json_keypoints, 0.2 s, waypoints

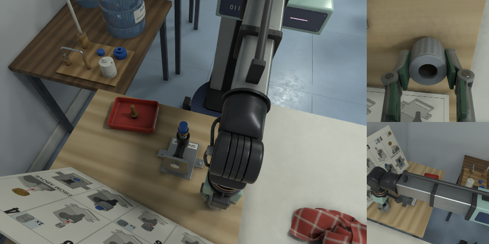R 743 8 35, 0 0 -100, 0 100 0, 41. Camera 922 -32 617, -52 -13 -84, -28 96 2
{"arm": {"points": [742.9, 7.7, 155.3, 742.7, -22.8, 35.3, 742.5, 38.1, 35.3]}}

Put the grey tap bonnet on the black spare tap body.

{"arm": {"points": [740.4, 5.1, 202.4, 740.3, -24.3, 82.5, 740.1, 34.5, 82.4]}}
